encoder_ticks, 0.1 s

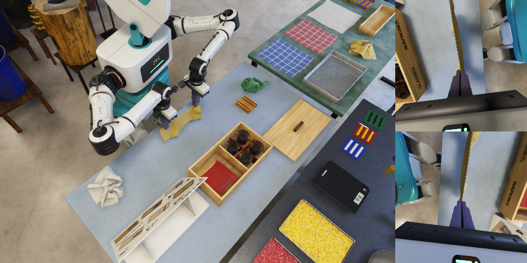R joints 106 46 -96 138 -78 86 14, 287 -150 161, 0 0 -100, 97 -23 0, 2. L joints 109 23 -100 119 105 -79 -11, 334 48 158, 0 -1 -100, -97 23 0, 2. Torso joints 370. Base. Camera 757 -686 1211, -26 48 -84, 85 53 4
3259,2571,957,3613,1164,3022,2203,2,3289,2314,905,3398,3237,1149,1924,2,370,0,0,2048

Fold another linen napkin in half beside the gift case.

3255,2497,965,3593,1164,3009,2258,2,3303,2374,889,3438,3237,1147,1901,0,371,0,0,2048
